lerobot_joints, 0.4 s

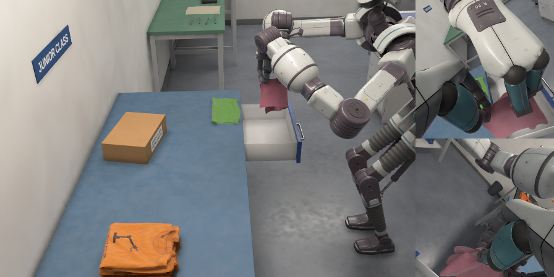R joints 111 23 -66 114 88 -73 -13, 573 164 1083, 17 5 -98, -15 99 3, 0, tips 22 46 153, 30 65 155, 5 68 155. L joints 98 52 -45 109 103 -86 -27, 651 175 1086, 0 -1 -100, -14 99 -1, 0, tips 21 -51 151, 29 -68 154, 6 -65 152. Torso joints 394. Base. Camera 835 2038 1892, 4 -86 -51, -100 -2 -4
{"right_j1.pos": 111.0, "right_j2.pos": 22.8, "right_j3.pos": -65.7, "right_j4.pos": 113.7, "right_j5.pos": 87.9, "right_j6.pos": -72.7, "right_j7.pos": -13.1, "right_grip.pos": 0, "right_thumb_x.pos": 21.9, "right_thumb_y.pos": 46.0, "right_thumb_z.pos": 153.3, "right_index_x.pos": 30.1, "right_index_y.pos": 65.4, "right_index_z.pos": 154.7, "right_middle_x.pos": 5.4, "right_middle_y.pos": 68.2, "right_middle_z.pos": 154.9, "left_j1.pos": 97.8, "left_j2.pos": 51.6, "left_j3.pos": -45.5, "left_j4.pos": 109.2, "left_j5.pos": 102.9, "left_j6.pos": -86.2, "left_j7.pos": -27.1, "left_grip.pos": 0, "left_thumb_x.pos": 21.4, "left_thumb_y.pos": -51.4, "left_thumb_z.pos": 150.9, "left_index_x.pos": 29.1, "left_index_y.pos": -68.4, "left_index_z.pos": 153.7, "left_middle_x.pos": 6.4, "left_middle_y.pos": -64.8, "left_middle_z.pos": 152.2, "t1.pos": 393.6, "forward.pos": 0.0, "left.pos": 0.0, "turn_left.pos": 0.0}

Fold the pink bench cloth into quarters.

{"right_j1.pos": 111.0, "right_j2.pos": 22.8, "right_j3.pos": -65.7, "right_j4.pos": 113.7, "right_j5.pos": 87.8, "right_j6.pos": -72.7, "right_j7.pos": -13.0, "right_grip.pos": 0, "right_thumb_x.pos": 22.9, "right_thumb_y.pos": 58.1, "right_thumb_z.pos": 149.3, "right_index_x.pos": 29.3, "right_index_y.pos": 58.2, "right_index_z.pos": 151.8, "right_middle_x.pos": 6.1, "right_middle_y.pos": 62.7, "right_middle_z.pos": 152.5, "left_j1.pos": 97.8, "left_j2.pos": 51.6, "left_j3.pos": -45.5, "left_j4.pos": 109.2, "left_j5.pos": 102.8, "left_j6.pos": -86.3, "left_j7.pos": -27.1, "left_grip.pos": 0, "left_thumb_x.pos": 24.2, "left_thumb_y.pos": -70.3, "left_thumb_z.pos": 143.0, "left_index_x.pos": 28.8, "left_index_y.pos": -53.3, "left_index_z.pos": 147.6, "left_middle_x.pos": 6.6, "left_middle_y.pos": -61.2, "left_middle_z.pos": 150.4, "t1.pos": 393.6, "forward.pos": 0.0, "left.pos": 0.0, "turn_left.pos": 0.0}
